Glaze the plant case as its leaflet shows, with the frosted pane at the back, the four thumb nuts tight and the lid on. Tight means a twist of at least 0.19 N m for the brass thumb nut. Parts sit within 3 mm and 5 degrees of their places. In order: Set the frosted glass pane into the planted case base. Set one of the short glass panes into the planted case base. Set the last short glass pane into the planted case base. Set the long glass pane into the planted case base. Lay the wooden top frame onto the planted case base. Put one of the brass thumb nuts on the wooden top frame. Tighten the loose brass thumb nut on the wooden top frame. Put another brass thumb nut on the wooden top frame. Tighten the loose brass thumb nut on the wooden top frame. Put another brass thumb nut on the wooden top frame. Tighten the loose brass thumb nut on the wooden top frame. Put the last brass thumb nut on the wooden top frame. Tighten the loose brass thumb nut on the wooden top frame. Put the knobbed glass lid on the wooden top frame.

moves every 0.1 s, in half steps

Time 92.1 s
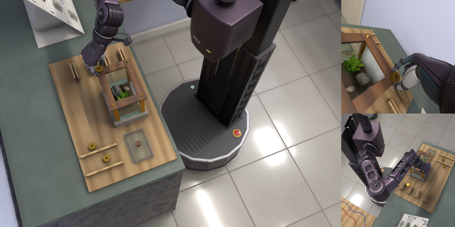C565 R447757409500600500430500429012t500521605i525553606m505538558r492535552l482534547e448709492

Rt500509500i500492499
Rt506511499i495490498
Rt509511499i494489497
Rt509506499i495492497
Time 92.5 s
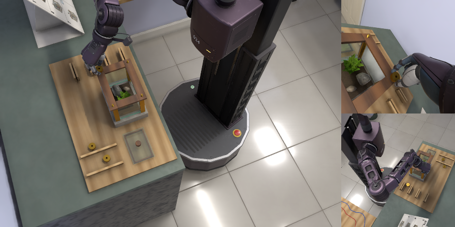C565 R447757409500600500430500429004t501527605i524548606m505538558r492535552l482534547e449709492

Rt509506499
Rt509506499i495493497
Rt510507499i495493497
Rt510507498i494493497
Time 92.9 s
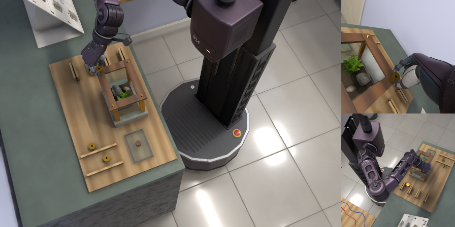C565 R447757409500600500430500429007t503524605i521550606m505538558r492535552l482534547e448710492

Rt511508498i494492497
Rt511509497
Ri497491497
Rt508511497
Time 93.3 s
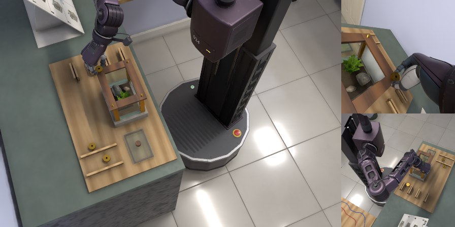C565 R447757409500600500430500429011t510521605i514552606m505538558r492535552l482534547e449710492

Rt504499500i498502500
Rt502497500i498505500
Rt500497500i499505500
Rt495498500i504503500
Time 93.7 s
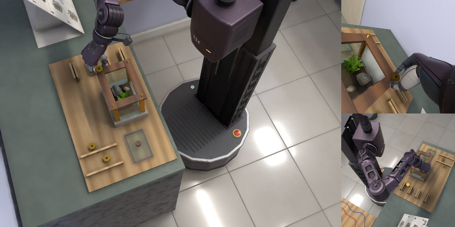C565 R447757409500600500430500429016t512518605i513557606m505538558r492535552l482534547e448709492

Rt490501500i510499500
Rt487505500i513495500
Rt490507499i510493499
Rt497508500i503492499
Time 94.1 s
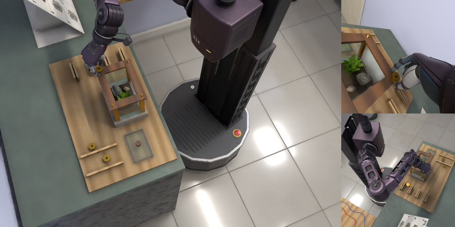C565 R447757409500600500430500429009t499523604i526552606m505538558r492535552l482534547e449709492

Rt504510499i497491498
Rt508511499i494489497
Rt509507500i495492498
Ri495493498
Rt509506499i495493497
